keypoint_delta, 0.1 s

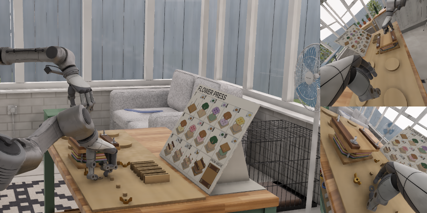R -169 514 1489, 2 100 2, 64 -3 77, 15, tips 16 29 122, 17 73 124, 7 47 80, -11 44 71. L -312 404 1958, 0 100 0, -78 0 63, 34, tips 14 -26 134, 25 -75 135, 6 -76 135, -11 -76 131. Base. Camera 526, 1 19 98, 100 -3 0

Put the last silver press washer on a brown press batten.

R499502500504501504498501497t501503500i501496500m500500500r500500500 L500500500504501497497501503t500500500i500499500m500500501r500500500 B500500500
